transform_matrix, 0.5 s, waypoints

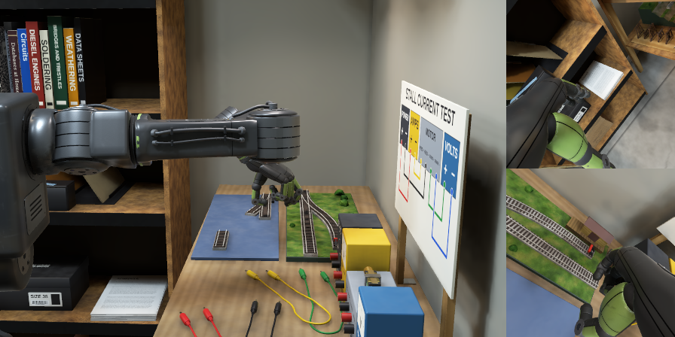R 345 -579 110, 2 1 -100, -12 -99 -1, 23, tips 17 21 107, 17 73 107, 7 43 74, -10 40 65, -21 39 59. L 452 28 109, 0 1 -100, -87 49 1, 96, tips 15 12 123, 21 -106 124, 4 -106 125, -12 -107 122, -28 -104 102. Base. Camera -908 -428 509, 97 -8 -24, -8 -100 0
right matrix: 0.992 -0.123 0.019 0.345 -0.123 -0.992 0.006 -0.579 0.018 -0.009 -1.000 0.110; gripper: 0.023; thumb: 0.017 0.021 0.107; index: 0.017 0.073 0.107; middle: 0.007 0.043 0.074; ring: -0.010 0.040 0.065; little: -0.021 0.039 0.059
left matrix: -0.492 -0.870 -0.005 0.452 -0.870 0.492 0.006 0.028 -0.002 0.007 -1.000 0.109; gripper: 0.096; thumb: 0.015 0.012 0.123; index: 0.021 -0.106 0.124; middle: 0.004 -0.106 0.125; ring: -0.012 -0.107 0.122; little: -0.028 -0.104 0.102
base: 0.000 0.000 0.000

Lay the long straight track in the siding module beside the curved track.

done
